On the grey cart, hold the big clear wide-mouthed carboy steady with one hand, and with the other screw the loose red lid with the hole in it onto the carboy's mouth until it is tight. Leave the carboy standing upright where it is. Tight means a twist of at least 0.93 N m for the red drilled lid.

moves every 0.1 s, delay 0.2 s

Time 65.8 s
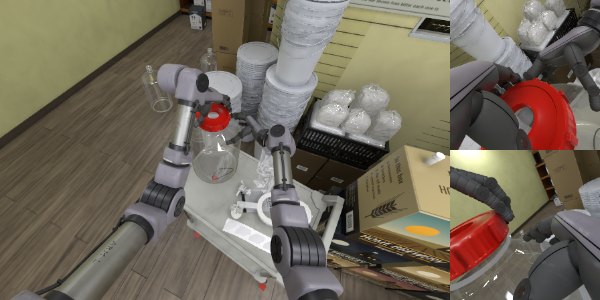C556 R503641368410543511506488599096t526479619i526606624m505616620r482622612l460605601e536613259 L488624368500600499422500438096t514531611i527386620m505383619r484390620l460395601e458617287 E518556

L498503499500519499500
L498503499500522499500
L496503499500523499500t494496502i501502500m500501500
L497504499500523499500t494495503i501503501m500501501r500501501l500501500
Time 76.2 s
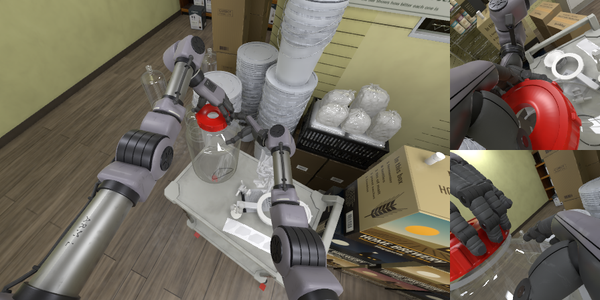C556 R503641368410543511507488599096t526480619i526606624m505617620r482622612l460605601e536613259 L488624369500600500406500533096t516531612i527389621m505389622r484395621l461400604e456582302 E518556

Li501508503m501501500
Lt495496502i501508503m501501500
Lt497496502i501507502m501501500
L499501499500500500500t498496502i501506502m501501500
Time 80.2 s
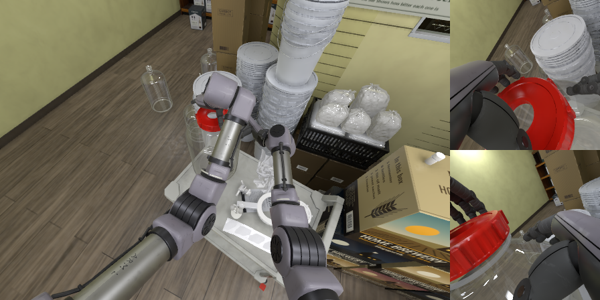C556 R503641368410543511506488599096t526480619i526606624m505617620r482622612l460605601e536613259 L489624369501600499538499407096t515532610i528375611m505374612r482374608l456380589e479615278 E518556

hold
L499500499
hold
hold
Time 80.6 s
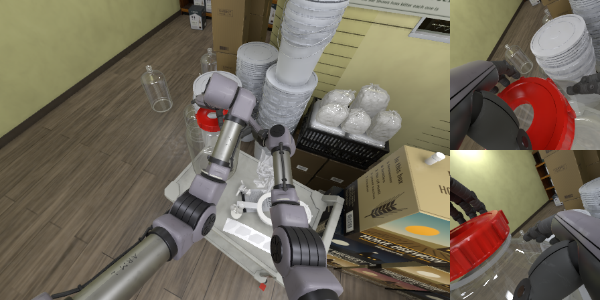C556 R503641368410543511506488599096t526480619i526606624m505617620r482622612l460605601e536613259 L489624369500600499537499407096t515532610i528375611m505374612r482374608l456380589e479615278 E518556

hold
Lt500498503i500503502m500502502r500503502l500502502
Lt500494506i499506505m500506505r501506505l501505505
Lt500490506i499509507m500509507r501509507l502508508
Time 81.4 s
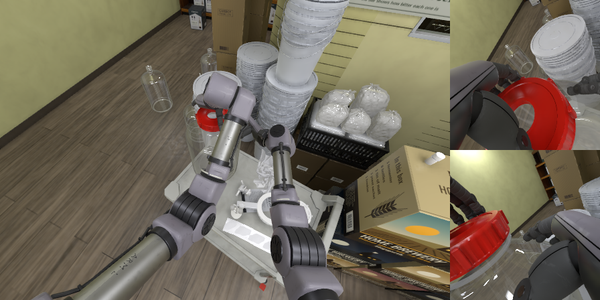C556 R503641368410543511506488599096t526480619i526606624m505617620r482622612l460605601e536613259 L489624369500600499537499407096t516524617i527383618m505383620r483384617l458390597e479615278 E518556

Lt499501498i500505501m500502499r500503501
Lt500491503i499513506m500511504l501502501
Lt500486504i499513507m500511505l501504502
Lt500487504i499513506l501504502
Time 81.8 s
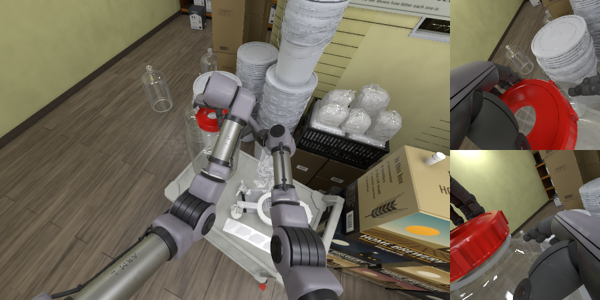C556 R503641368410543511506488599096t526479619i526606624m505616620r482622612l460605601e536613258 L488624369500600500538500407096t515522618i527387619m505385620r483387618l460396602e479615278 E518556

Lt500486504i499514506r500502501
Lt500486504i499516506
Lt500485504i499517506m500509502r500503501
Lt500484504i498519507r500504501
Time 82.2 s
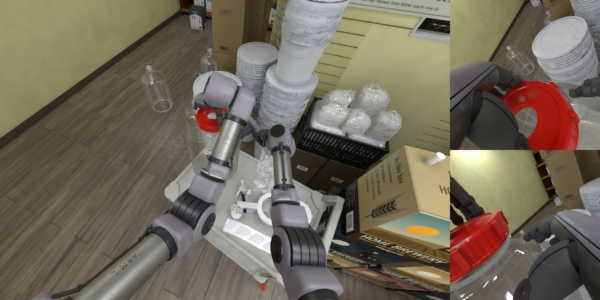C556 R503641368410543511506488599096t526479619i526606624m505616620r482622612l460605601e536613258 L488623370500600501538501407096t515519620i527385621m505388623r483388619l462404606e479615278 E518556

hold
Lt500482504i498520507m500510502
hold
Lt500480504i498522507
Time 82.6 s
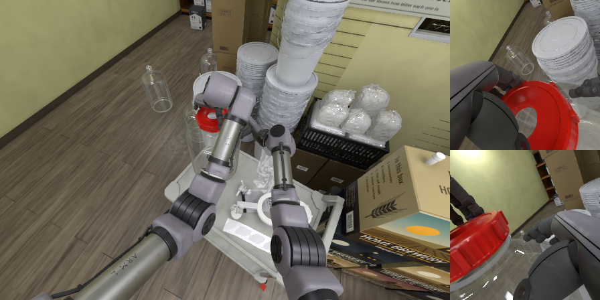C556 R503641368410543511506488599096t526479619i526606624m505616620r482622612l460605601e536613259 L488623369500600500538500407096t515518620i527385621m505388623r483389619l462404606e479615278 E518556

hold
L501505497499502500500t500478504i498522507m500511502r500505501
L501505497499507500500t500477504i498523507m500512502
L501505497499511500500t499476504i498523507
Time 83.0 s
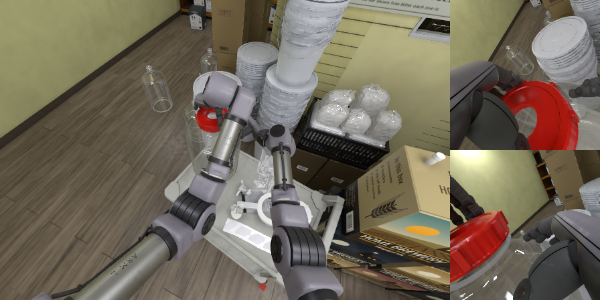C556 R503641368410543511506488599096t526479619i526606624m505616620r482622612l460605601e536613259 L488623369500600500538500407096t515518620i527386621m505387623r483388619l462404606e479615278 E518556

L501505497499513500500t496475504i498524507
L501505496499513500500t494474504i498525507m500513502
L501505496499511500500t494473504i498526508
L502505497499509500500t494471504i498526508
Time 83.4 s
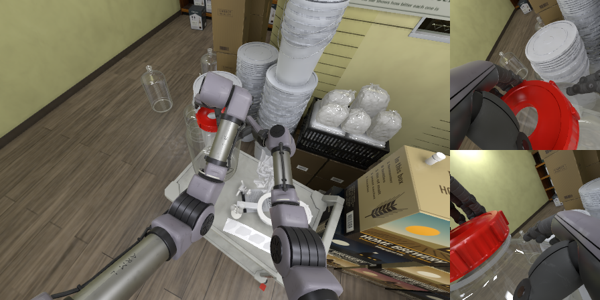C556 R503641368410543511507488599096t526479619i526606624m505616620r482622612l460605601e536613258 L488623369501600500526500403096t518517621i527386621m505387623r483389619l462404606e477617278 E518556

L501505497500508500500t493471504i498528508m501514502
L501505496500507500500i498526508m501514502
L501505496499507501500
L501505497499508501500i499526508m501514502
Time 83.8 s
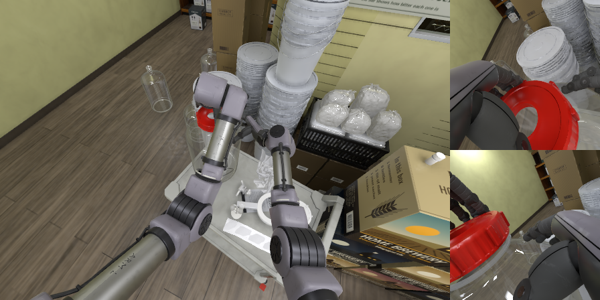C556 R503641368410543511507488599096t526479619i526606624m505616620r482622612l460605601e536613258 L488623369501600500517500401096t517517621i527386621m505387623r483389619l462404606e476618278 E518556

L501505497500508501500i498527508m501514502r501506502
L500505497500508500500i498526508m501514502
L500505497500507500500t494471504i498527508m501514502r501506502
L500505497500507501500i498528508m501514502
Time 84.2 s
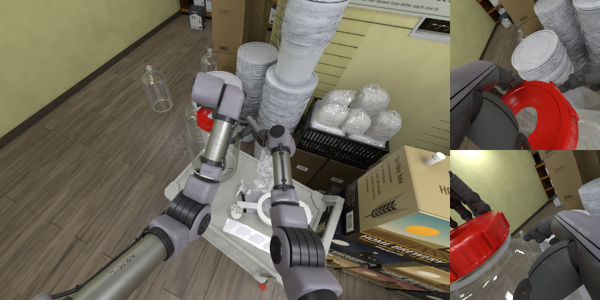C556 R503641368410543511507488599096t526479619i526606624m505616620r482622612l460605601e536613258 L488623369500600500510500401096t516517621i527386621m505387623r483388619l462404606e475618278 E518556

L500505497500508501500i498528508m501513502
L500505497500509500500i499527508m501513502r501507502
L500505496500512500500t493472504i499527508m501513502r501507502
L500506496500516500500i499527508m501513502r501507502
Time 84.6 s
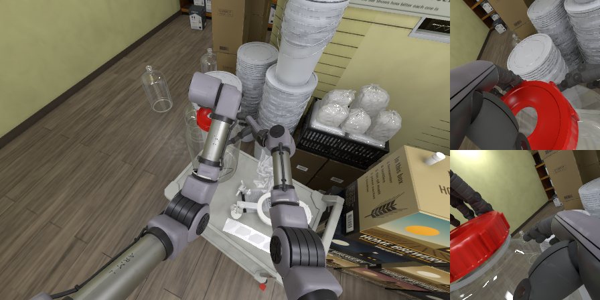C556 R503641368410543511507488599096t526479619i526606624m505616620r482622612l460605601e536613258 L488623369501600499503499400096t516517621i527386621m505387623r483388619l462404606e474619278 E518556

L500506496500518501500i499527508m501513502r501507502
L500506496500517501500t491472503i499527508m501513502r501507502
L500501498500497500500t488472503i499527508m501513502r501506502
Lt487472503i499527508m501513502r501506502
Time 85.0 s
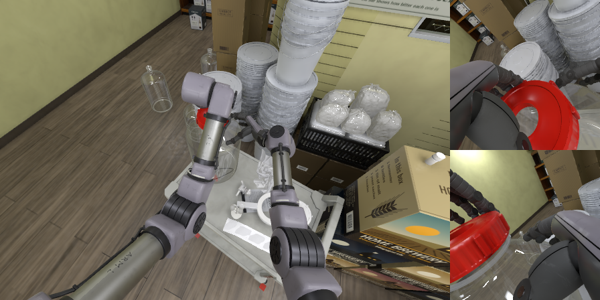C556 R503641368411543512508488599096t526478618i526606624m505616620r482621612l460605601e536614258 L488623369500600499488499401096t519517621i527385621m505387623r483389619l461403606e471619279 E518556

R498510496 Lt492472503i499529508m501513502r502508502
Lt499473504i499529508m501514502r502510503
Li499529508m501514502r502510503
L498502499500502500500t499473504i498529508m501514502
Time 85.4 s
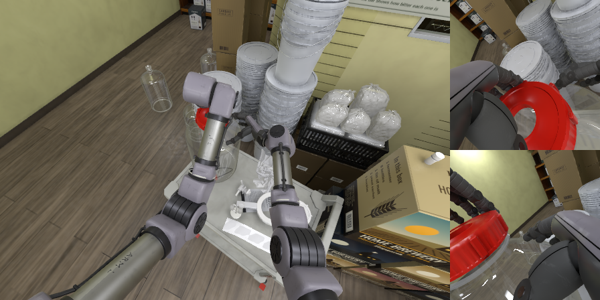C556 R503641368410543511507488599096t526479619i526606624m505617620r482622612l460605601e536613259 L488623369501600500494500400096t511517621i527386621m505387623r483387619l461403606e473619279 E518556

L498502499500504500500i498529508m501513502
L498502498500506500500i498528508m501513502
R498511496 L498502498500506501500i498528508m501513502
L499502498500506501500i498528508m501512502
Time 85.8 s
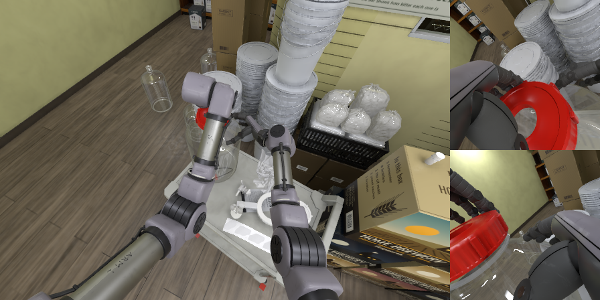C556 R503641368410543511507488599096t526479619i526606624m505617620r482622612l460605601e536613259 L488623369501600500491500400096t514517621i527386621m505387623r483388619l461403606e472619279 E518556

Li498527508m501512502
L500502497499505500500t492472504i498528508m501512502
L500502497i498528508m501512502
Lt491472504i498528508m501512502
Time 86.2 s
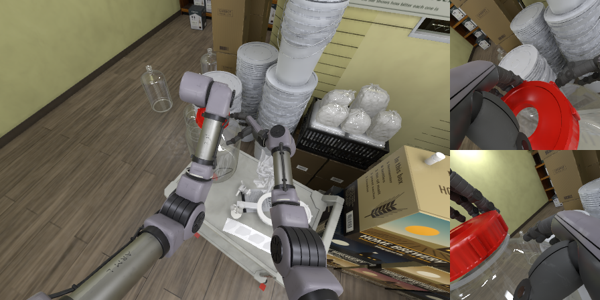C556 R503641368410543511507488599096t526479619i526606624m505616620r482622612l460605601e536613258 L488623369501600500487500401096t518518621i527386621m505388623r483389620l461403606e471619280 E518556

Lt490472504i499528508m501512502
Lt490472503i499528507m501512501
Lt489472503i499528507m502512501r501508502
L500502497500506500500i499528508m502512502r502508502
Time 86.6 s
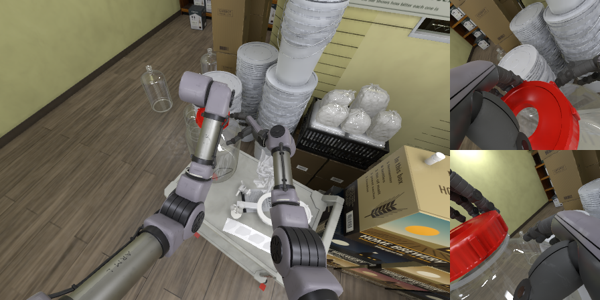C556 R503641368410543512507488599096t526479619i526606624m505616620r482622612l460605601e536613258 L488623369501600499487500401096t518518621i527386621m505388623r483389620l461403606e471619280 E518556

L500502498500507500500i499527508m502512502r502508503
L500502498500508500500t488473503i499528508m502512502r502508503
Lt487473503i499529508m502512502r502509503
L500502497500507500500i499529508m502512502r502510503
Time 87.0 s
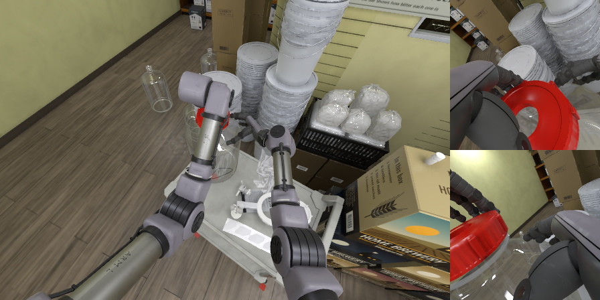C556 R503641368410543512507488599096t526479619i526606624m505616620r482622612l460605601e536613258 L488623369501600499485500401096t518517621i527385620m505387623r483389620l461402606e471619280 E518556

R497510496 Li499528508m502512502r502510503
Lt487473503i499528508m502512502r502510503
Lt489473503i499528508m502512502r502511503
Li499529508m502512502r502511503
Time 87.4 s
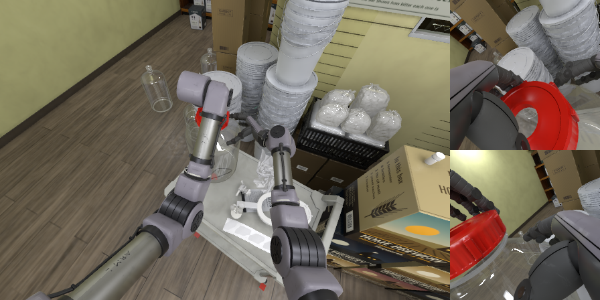C556 R503641368411543512507488599096t525479619i526606624m505616620r482621613l460605601e536613258 L488623369501600499483500401096t515517621i527386621m505387623r483389620l461402605e470619280 E518556

Li499529508m502512502r502511503
R497510496t494509503m500494502 Lt493483503i500518506m501507501r501507502l500499500
Rt494504502i501505497m500498500l499504497 Lt498496501i500504502m500502500r500502501
Rt494496499i501512493m500503497r500501499l498508494 Lt500501500i500499500m500499500r500499500
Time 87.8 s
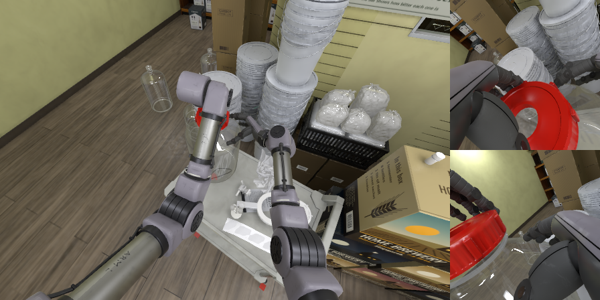C556 R503641368411543512507488599096t525478619i526606624m505616620r482621613l460605601e536613258 L488623369501600499483500401096t515518621i527386621m505387623r483389620l461402605e470619280 E518556

Rt493493497i501512492m500506495l498509493
Rt491493497i501511494m500505496r500501499l498508494 Lt499500499i500500499m500499499r500499499l500499500
R498507497t488495496i501506496m500504497 Lt499499500r500499499
Rt487498497 Lt499502498i501494497m500496497r500497497l499497499
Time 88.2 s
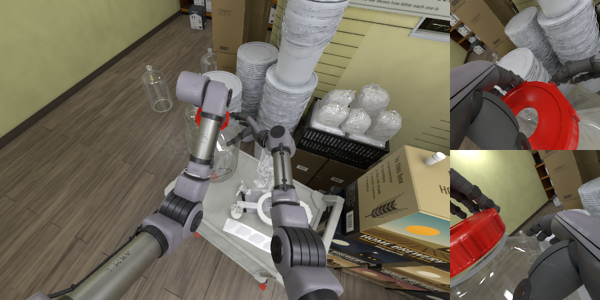C556 R503642368411543511506488599096t525473616i527617617m505621616r482623611l458614595e536613259 L488623369501600500481500402096t516521620i527384620m505386623r483387620l461401605e470620280 E518556

Rt489498497r500498501 Lt499506496i501493494m500494495r499494496l499494496
Rt489501499 Lt499509495i501492492m500492494r499494495l498489493
Rt491502500r500498501 Lt500508494i501495491m500492492r499494495l497486490
Rt496505502i500499500m500499500l500499501 Lt500511492i501493493m500491492r499494495l497486488
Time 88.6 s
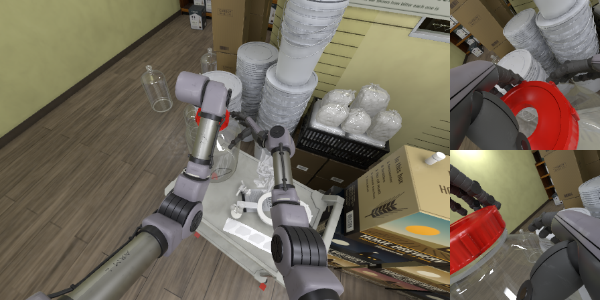C556 R503642368411544510506489599096t517467612i528621614m505624614r482625610l457615593e536612259 L488623369501600499479500402096t515523618i528380617m505381619r483383616l460397603e470620280 E518556

Rt498508505i500497502m500498501l500501499 Lt500506494i500496497m500495495r499493494
Rl501497502 Lt500503497r499494495
hold
Rt497507505 L499497499l499497497
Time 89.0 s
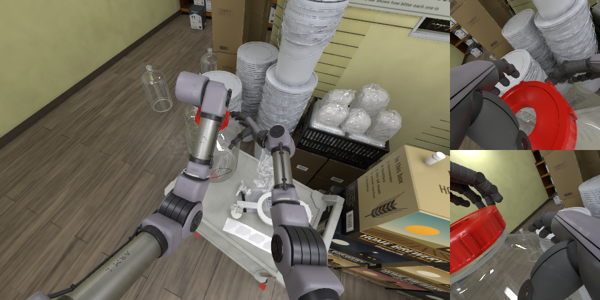C556 R503642368411544510506489599096t517469613i528620615m505624614r482625610l457615594e537612259 L488623369501600499479500402096t515534610i528373609m505372610r482375609l457384592e470620280 E518556

Rl500501499 L499485498
R500503499r500498501 L497474495501500500500l499497496
R504497499 L491471489506500499500l499497497
R510491497t497506503 L483477483511501498500
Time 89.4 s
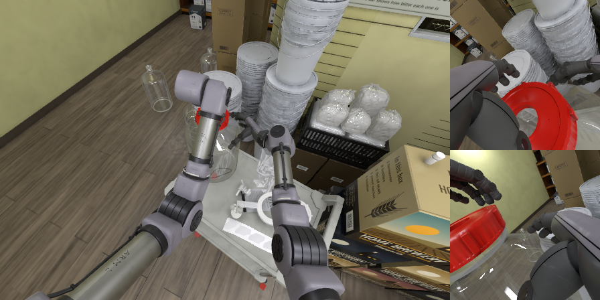C556 R503642368411544510505489599096t518469614i527619616m505624614r482625609l459609598e537612259 L488619368501600499479500402096t515535609i528373609m505372610r482373607l457381590e471618281 E518556

R517486496t498503502i500501499l498507494 L476488480515500497500
R522486495t500497498i500503498r500498501l499505496 L473497479516500496500
R527487494 L473500478517500496500
R528490492r500499501l499503497 L472501477518500496500
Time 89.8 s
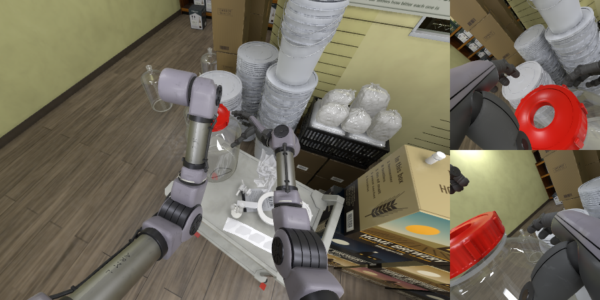C556 R508638367411544510506489599096t515475618i527619615m505622615r482623610l458613596e538615257 L480611362505599516479517404096t515535609i528373609m505372610r482373607l456380588e467627275 E518556

R527493492 L473501477518500497500
R524493493 L473501477517500497500
R522494493l500501499 L475500478515500497500
R519495494 L479500480514499497500
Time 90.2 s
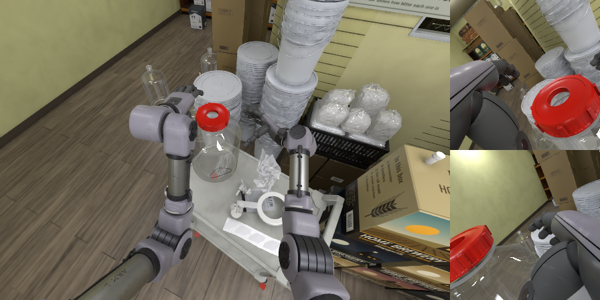C556 R519634364411544510506489599096t515471615i528621614m505622615r482622611l457616593e544619255 L469610354510590541480543412096t515535609i528373609m505372610r482373607l456380588e458641261 E518556

R516496496 L483499483512500498500
R512497497 L487500486509500498500
R507498499 L492500493505500499500
hold
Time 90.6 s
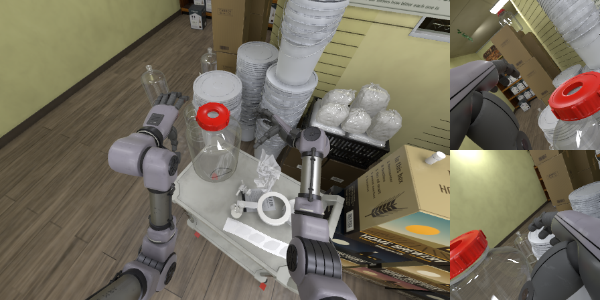C556 R527632361411544510506489599096t515471615i528621614m505622615r482622611l457615593e548620254 L461610346513581558482559421096t515535609i528373609m505372610r482373607l456380588e447649250 E518556

R500500500
hold
hold
hold
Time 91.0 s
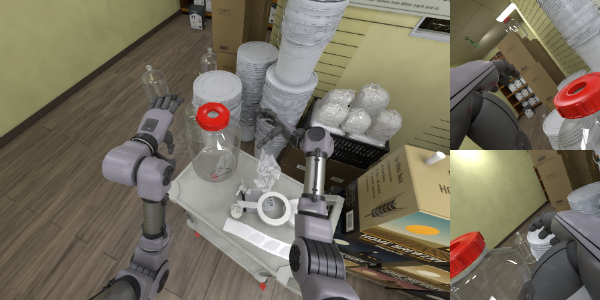C556 R528632361411544510506489599096t515471615i528621614m505622615r482622611l457615593e548620254 L460610345513579560483562423096t515535609i528373609m505372610r482373607l456380588e446650249 E518556

hold
L501499501
hold
hold
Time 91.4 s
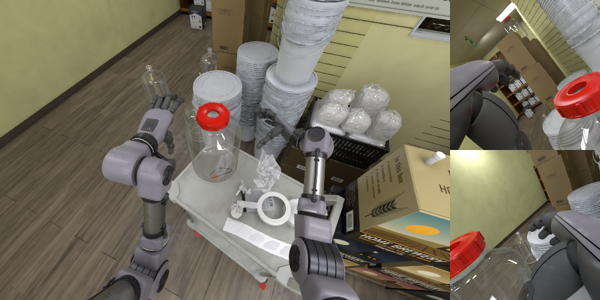C556 R527632361411543510506489599096t515471615i528621614m505622615r482622611l457615593e548620254 L460610345513579560483561423096t515535609i528373609m505372610r482373607l456380588e446650249 E518556

hold
hold
hold
hold
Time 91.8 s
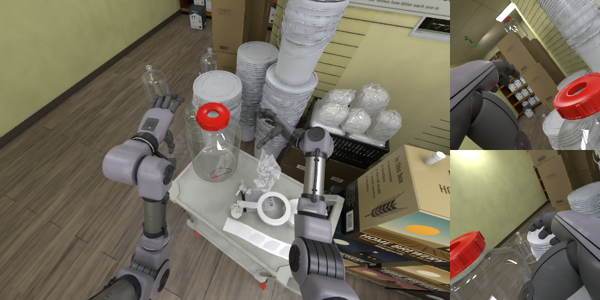C556 R527632361411543510506489599096t515471615i528621614m505622615r482622611l457615593e548620254 L460610346513579560483561423096t515535609i528373609m505372610r482373607l456380588e446650249 E518556

hold
hold
hold
hold
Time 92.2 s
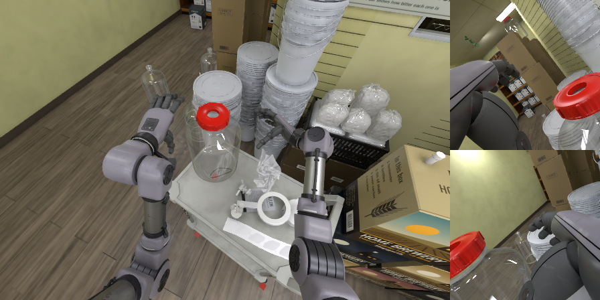C556 R527632361411543510506489599096t515471615i528621614m505622615r482622611l457615593e548620254 L460610346513579560483561423096t515535609i528373609m505372610r482373607l456380588e446650249 E518556

hold
hold
hold
hold
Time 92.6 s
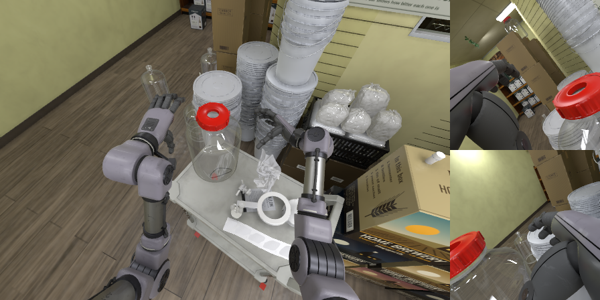C556 R527632361411543510506489599096t515471615i528621614m505622615r482622611l457615593e548620254 L460610346513579560483561423096t515535609i528373609m505372610r482373607l456380588e446650249 E518556

hold
hold
hold
hold
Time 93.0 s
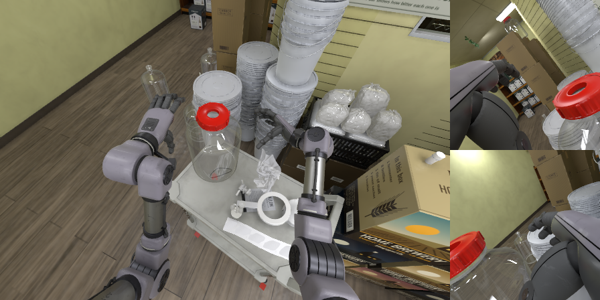C556 R527632361411544510506489599096t515471615i528621614m505622615r482622611l457615593e548620254 L460610346513579560483561423096t515535609i528373609m505372610r482373607l456380588e446650249 E518556

done
